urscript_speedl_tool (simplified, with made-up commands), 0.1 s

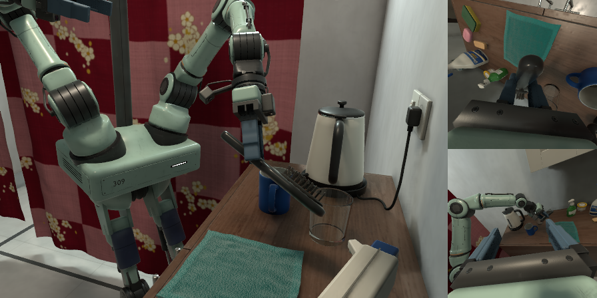R -259 -53 708, 96 28 -5, -10 17 -98, 94. L 58 210 578, 5 85 -53, 31 49 81, 27. Camera 400, 0 32 95, 100 0 0

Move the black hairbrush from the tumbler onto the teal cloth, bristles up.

right: speedl(in_tool([0.000, 0.000, 0.000, 0.00, 0.00, 0.00]), a=5)
right: rq_move(0)
left: speedl(in_tool([0.076, -0.014, 0.093, -0.04, -0.18, 0.65]), a=5)
left: rq_move(255)
